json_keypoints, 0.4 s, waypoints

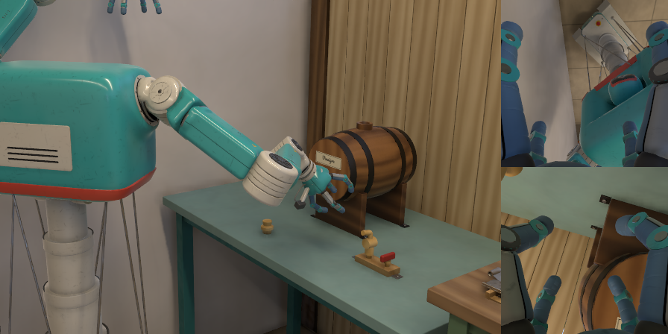R 285 -655 149, 44 -59 -68, 90 33 30, 76, tips 0 -45 123, 45 0 123, 0 45 123, -45 0 123. L 350 -57 641, 0 0 -100, 0 -100 0, 126, tips 0 73 123, 73 0 123, 0 -73 123, -73 0 123. Base. Camera -1355 -784 705, 94 21 -28, 22 -97 1
{"right": {"points": [231.6, -584.3, 229.6, 241.6, -671.1, 134.4, 327.7, -639.2, 162.8], "thumb": [0.0, -44.6, 123.4], "index": [44.8, 0.0, 123.0], "middle": [0.0, 44.9, 123.2], "ring": [-44.6, 0.0, 122.9]}, "left": {"points": [349.9, -57.2, 760.9, 349.9, -130.5, 641.0, 349.8, 15.6, 640.8], "thumb": [0.0, 72.7, 123.1], "index": [72.8, 0.0, 123.1], "middle": [0.0, -72.8, 123.1], "ring": [-72.8, 0.0, 123.1]}, "base": [0.0, 0.0, 0.000]}

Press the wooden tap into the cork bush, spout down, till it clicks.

{"right": {"points": [215.2, -678.8, 256.8, 195.4, -723.2, 137.0, 288.8, -708.4, 154.8], "thumb": [0.0, -44.8, 123.4], "index": [44.6, 0.0, 123.7], "middle": [0.0, 44.9, 123.7], "ring": [-44.3, 0.0, 123.6]}, "left": {"points": [349.8, -57.2, 761.0, 349.9, -130.4, 641.1, 349.8, 15.7, 640.9]}, "base": [-0.1, 0.0, 0.000]}
